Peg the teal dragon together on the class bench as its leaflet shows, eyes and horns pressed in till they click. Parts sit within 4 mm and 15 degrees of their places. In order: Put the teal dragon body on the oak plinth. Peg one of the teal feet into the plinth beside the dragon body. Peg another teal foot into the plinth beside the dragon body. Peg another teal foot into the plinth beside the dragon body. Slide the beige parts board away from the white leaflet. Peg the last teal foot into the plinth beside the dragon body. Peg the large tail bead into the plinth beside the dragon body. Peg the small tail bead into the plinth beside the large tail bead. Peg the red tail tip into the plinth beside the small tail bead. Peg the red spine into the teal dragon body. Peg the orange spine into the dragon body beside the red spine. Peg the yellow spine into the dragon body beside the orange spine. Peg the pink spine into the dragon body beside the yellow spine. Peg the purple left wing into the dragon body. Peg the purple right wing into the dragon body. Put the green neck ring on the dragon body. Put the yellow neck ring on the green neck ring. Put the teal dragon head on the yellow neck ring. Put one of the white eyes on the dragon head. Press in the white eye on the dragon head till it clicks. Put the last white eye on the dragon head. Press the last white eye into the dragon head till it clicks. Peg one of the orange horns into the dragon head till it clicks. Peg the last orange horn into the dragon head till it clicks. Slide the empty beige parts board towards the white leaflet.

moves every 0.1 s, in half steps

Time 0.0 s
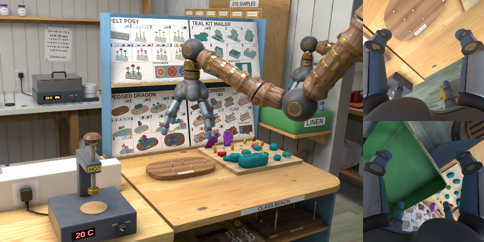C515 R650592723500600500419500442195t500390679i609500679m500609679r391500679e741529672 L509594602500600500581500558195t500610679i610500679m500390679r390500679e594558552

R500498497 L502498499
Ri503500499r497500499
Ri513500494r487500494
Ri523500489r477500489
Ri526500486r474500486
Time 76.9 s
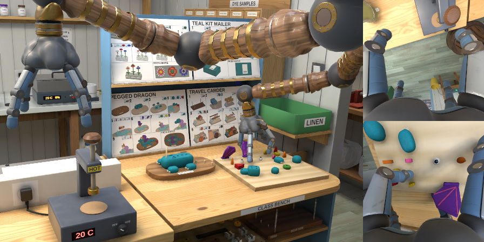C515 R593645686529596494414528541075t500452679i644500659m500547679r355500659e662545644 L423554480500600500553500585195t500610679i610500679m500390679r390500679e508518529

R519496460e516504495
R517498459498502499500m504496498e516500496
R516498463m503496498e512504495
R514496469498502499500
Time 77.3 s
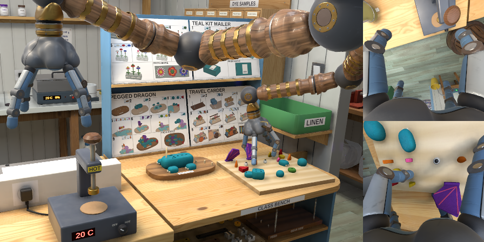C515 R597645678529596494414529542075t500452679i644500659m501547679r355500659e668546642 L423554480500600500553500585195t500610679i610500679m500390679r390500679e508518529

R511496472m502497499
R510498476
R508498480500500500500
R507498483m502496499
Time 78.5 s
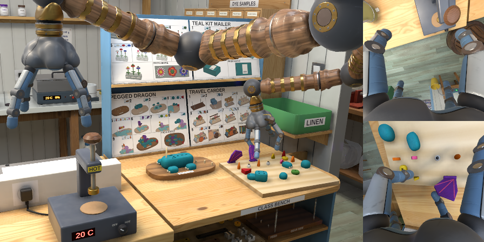C515 R599635674529596493414529543074t500452679i644500659m501546678r355500659e673543642 L423554480500600500553500585195t500610679i610500679m500390679r390500679e508518529

R501480498m499503501
hold
hold
hold
R501496496
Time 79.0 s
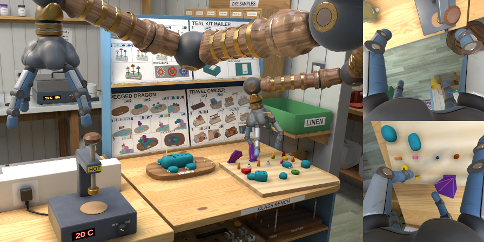C515 R599634674529595493415529543076t500452679i644500659m500548679r355500659e674543642 L423554480500600500553500585195t500610679i610500679m500390679r390500679e508518529

hold
hold
hold
R511488485503506503500t500504500i502500498m500495500r499500499e516496496
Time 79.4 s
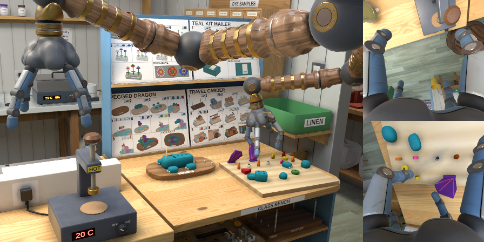C515 R599633674529596493415529544076t500452679i644500659m500548679r355500659e674542642 L423554480500600500553500585195t500610679i610500679m500390679r390500679e508518529

R522476469506510506500
R534468456509512511500t500504500m500495500
R544468447512516514500t500504500m500495500
R551480438514520515500t500504500m500496500e590508446
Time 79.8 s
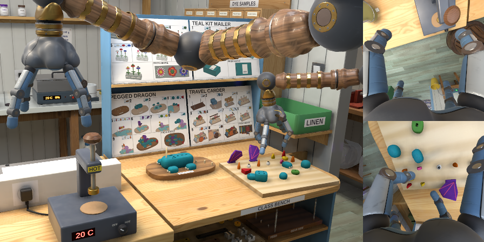C515 R607627664519598499418516555064t500458679i643500660m500542679r356500659e690543635 L423554480500600500553500585195t500610679i610500679m500390679r390500679e508518529

R554496433514520517500t500501500m500497499e591486451
R548512439512518514500t500508497i500500499m500487495r501500500e578476459
R538524451509514511500t500501500i503500498m500497499r498500498e556470473
R526524464505510510500t500507498i501500499m500491497r500500499e536464490
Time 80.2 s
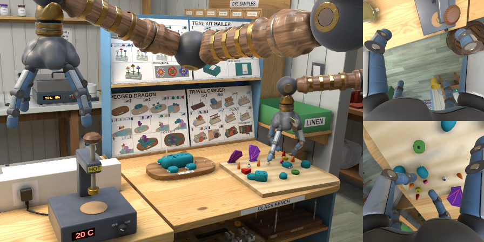C515 R615630653510599506424504565051t500463677i641500662m500533676r359500662e707539625 L423553480500600500553500585195t500610679i610500679m500390679r390500679e507518529

R520516475504508508500t500498502i505500496m500506503r495500495e523466499
R510506486i504500496r497500497e510480503
R504500495r497500497e499494504
Ri502500498e494500505
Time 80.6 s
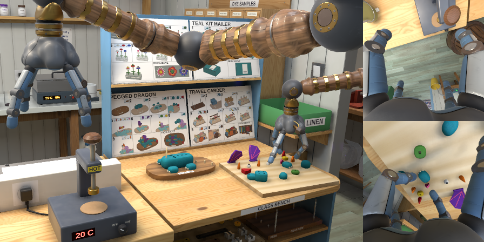C515 R618633650507599508427500568057t500462679i645500658m500538679r360500663e711534624 L423554480500600500553500585195t500610679i610500679m500390679r390500679e507518529

Rr497500497
Rr496500497
hold
hold
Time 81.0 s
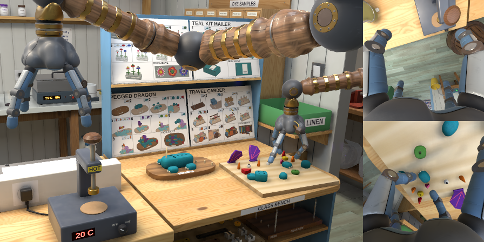C515 R618633650507599508426500568058t500462679i646500657m500539679r360500663e711534624 L423554480500600500553500585195t500610679i610500679m500390679r390500679e507518529

Rr495500496
Rr495500496
R501500498
hold
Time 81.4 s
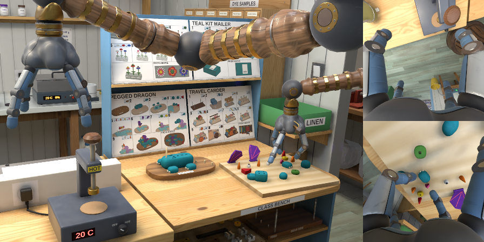C515 R618633650507599508426500568058t500462679i646500657m500539679r356500659e711534624 L423554480500600500553500585195t500610679i610500679m500390679r390500679e507518529

Rr498500498
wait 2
R503512497500498500500r497500497e489486515
R503528497500496500500e483472528
R501536498e477470533
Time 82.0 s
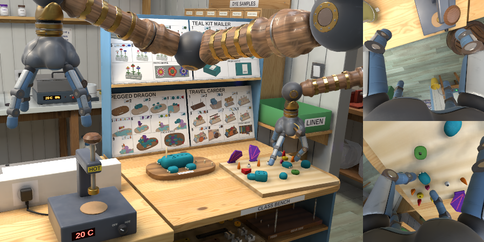C515 R618636650507599508425500567058t500462679i646500657m500539679r356500660e710531627 L423554480500600500553500585195t500610679i610500679m500390679r390500679e507518529

R501536496500498500500t500503500m500497500r498500498e476476530
R501528496t500505500m500495500e485492516
R501520496t500505500m500495500e492506504
R501510496t500505500m500495500
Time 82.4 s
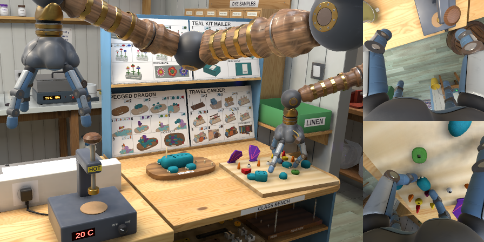C515 R618643650507599508425500566050t500466679i646500657m500535679r357500660e706528631 L423554480500600500553500585195t500610679i610500679m500390679r390500679e508518529

Rt500505500m500495500
Rt500505500m500495500
Rt500505500m500494500
Rt500501500m500499500
